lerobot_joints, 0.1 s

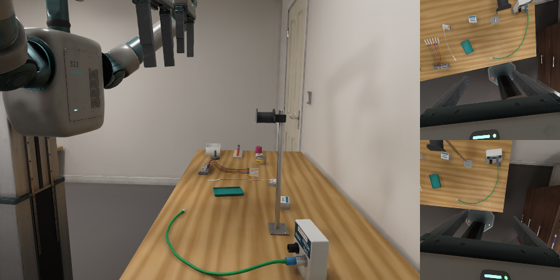R joints 131 48 -97 122 -56 91 -106, 439 -201 527, 5 7 -100, 1 -100 -7, 128. L joints 136 42 -92 117 134 -99 78, 403 185 591, 0 0 -100, 0 -100 0, 128. Torso joints 814. Camera 658 -856 474, -16 97 -18, 99 16 0
{"right_j1.pos": 131.5, "right_j2.pos": 47.7, "right_j3.pos": -96.8, "right_j4.pos": 122.0, "right_j5.pos": -55.5, "right_j6.pos": 90.8, "right_j7.pos": -106.0, "right_grip.pos": 100, "left_j1.pos": 136.3, "left_j2.pos": 41.9, "left_j3.pos": -92.5, "left_j4.pos": 117.0, "left_j5.pos": 133.8, "left_j6.pos": -99.1, "left_j7.pos": 77.9, "left_grip.pos": 100, "t1.pos": 814.1}

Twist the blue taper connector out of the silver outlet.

{"right_j1.pos": 124.2, "right_j2.pos": 52.8, "right_j3.pos": -99.2, "right_j4.pos": 124.3, "right_j5.pos": -66.2, "right_j6.pos": 83.0, "right_j7.pos": -110.1, "right_grip.pos": 95, "left_j1.pos": 136.6, "left_j2.pos": 43.1, "left_j3.pos": -92.4, "left_j4.pos": 117.5, "left_j5.pos": 134.1, "left_j6.pos": -99.7, "left_j7.pos": 77.6, "left_grip.pos": 100, "t1.pos": 813.9}
